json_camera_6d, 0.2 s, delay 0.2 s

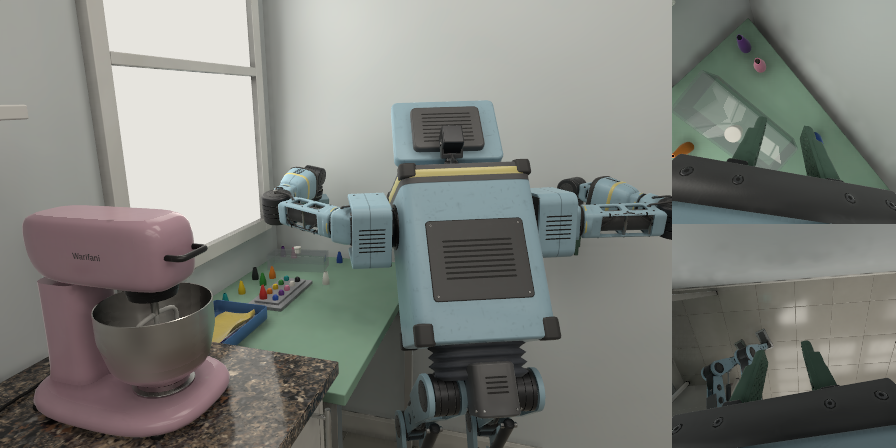R 759 89 1608, 3 97 23, 98 1 -19, 42. L -89 5 1905, -4 88 47, 96 -10 27, 42. Base. Camera 609, -3 -97 -24
{"right": {"position": [0.759, 0.089, 1.608], "rotation": [0.190, -0.237, 0.953, 0.981, 0.013, -0.192], "gripper": 0.042}, "left": {"position": [-0.089, 0.005, 1.905], "rotation": [-0.281, -0.465, 0.840, 0.959, -0.099, 0.266], "gripper": 0.042}, "base": [0.000, 0.000, 0.000]}

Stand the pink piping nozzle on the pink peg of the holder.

{"right": {"position": [0.759, 0.089, 1.608], "rotation": [0.189, -0.237, 0.953, 0.981, 0.013, -0.192], "gripper": 0.042}, "left": {"position": [-0.102, 0.015, 1.917], "rotation": [-0.288, -0.465, 0.837, 0.957, -0.101, 0.274], "gripper": 0.042}, "base": [0.000, 0.000, 0.000]}
